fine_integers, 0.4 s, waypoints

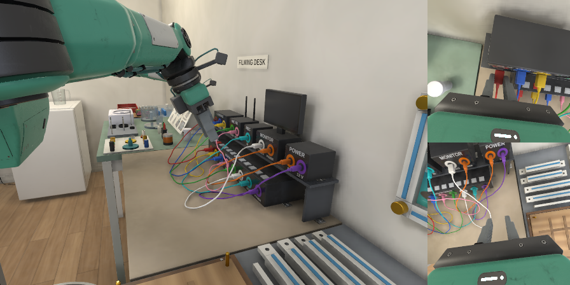R 553 -271 248, 43 0 -90, 0 -100 0, 29. L 763 308 156, 42 -1 -91, -1 -100 0, 20. Camera 360 -805 400, 34 89 -29, 94 -35 1
55269,-27142,24816,-30626,58,-6845,2871,76312,30825,15602,30638,-180,6781,1972

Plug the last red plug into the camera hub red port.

55356,-27130,24748,-30641,59,-6822,2871,77784,30891,15587,30591,-169,6954,36
